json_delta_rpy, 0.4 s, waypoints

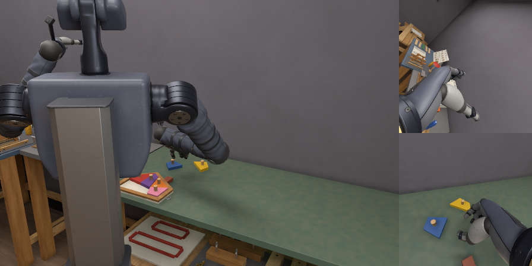R 624 -238 905, 48 10 -87, 27 -96 4, 21, tips 15 22 124, 15 72 125, 6 43 74, -10 40 66, -21 39 60. L 573 187 1446, 82 -57 2, -57 -82 -2, 96, tips 15 12 123, 21 -106 124, 4 -106 125, -13 -107 122, -28 -104 102. Base. Camera -853 -199 1515, 94 -9 -32, -9 -100 1

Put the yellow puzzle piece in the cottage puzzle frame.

{"right": {"position": {"x": 80.4, "y": -124.9, "z": -38.6}, "rotation": {"roll": 0.5, "pitch": -1.9, "yaw": 5.3}, "thumb": {"thumb_x": 0.2, "thumb_y": -0.4, "thumb_z": 0.0}, "index": {"index_x": -0.1, "index_y": -0.2, "index_z": -0.1}, "middle": {"middle_x": 0.0, "middle_y": 0.1, "middle_z": 0.2}, "little": {"little_x": -0.6, "little_y": 0.1, "little_z": -0.4}}, "left": {"position": {"x": 0.0, "y": -0.2, "z": -0.1}}, "base": {"forward": 0.1, "left": -0.1, "turn_left": 0.0}}
